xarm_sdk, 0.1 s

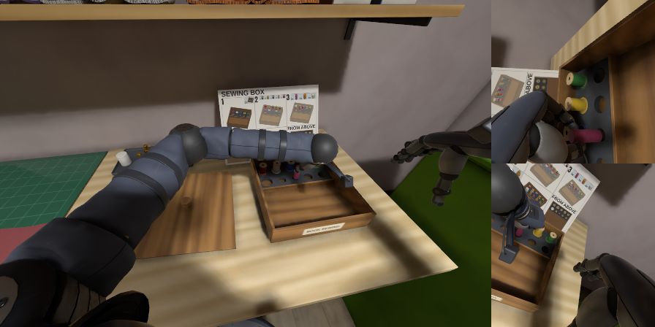R 494 -226 1036, 0 0 -100, 94 34 0, 96, tips 15 -12 123, 21 106 124, 4 106 125, -13 107 122, -28 104 102. L 618 3 879, 17 42 -89, -93 38 0, 6, tips 15 -32 124, 16 -61 125, 7 -45 62, -10 -43 56, -22 -42 51. Base. Head 20 42. Camera 129 28 1306, 70 25 -67, 34 -94 0
right.set_servo_cartesian([494.5, -225.6, 1036.2, -179.8, 0.1, 110.0])
right.set_gripper_position(850)
right.move_thumb(14.9, -12.0, 123.1)
right.move_index(21.1, 105.6, 124.2)
right.move_middle(3.9, 106.3, 125.3)
right.move_ring(-12.5, 106.7, 121.6)
right.move_little(-28.2, 104.3, 102.2)
left.set_servo_cartesian([617.6, 3.5, 878.7, 179.7, 26.8, -112.4])
left.set_gripper_position(52)
left.move_thumb(15.2, -32.5, 124.1)
left.move_index(15.6, -61.2, 125.0)
left.move_middle(6.9, -45.4, 62.4)
left.move_ring(-10.4, -43.0, 55.6)
left.move_little(-21.9, -41.9, 50.9)
base.move(0.0, 0.0, 0.0)
head.move(19.9, 41.9)

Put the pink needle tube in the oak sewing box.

right.set_servo_cartesian([494.4, -225.3, 1036.5, -179.8, 0.1, 110.0])
left.set_servo_cartesian([618.0, 3.5, 876.8, 179.7, 26.8, -112.4])
left.set_gripper_position(0)
left.move_thumb(16.2, -43.5, 121.1)
left.move_index(17.5, -50.6, 122.0)
left.move_middle(6.9, -45.4, 62.3)
left.move_ring(-10.6, -43.3, 55.4)
left.move_little(-21.4, -41.2, 51.1)
head.move(19.9, 42.0)
